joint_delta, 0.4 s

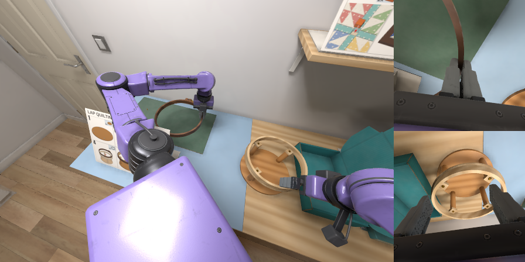R joints 104 37 88 123 -63 -92 74, 413 -21 1106, 24 20 -95, -66 75 -1, 94. L joints 69 100 105 117 -59 -102 -76, 373 467 1005, -2 2 -100, 81 -58 -3, 8. Torso joints 825. Base. Head 58 54. Camera 89 63 1532, 31 50 -80, 85 -52 0

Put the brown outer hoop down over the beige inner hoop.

R500501500500500500499500 L540317524492538381724492 B500500500 E500500
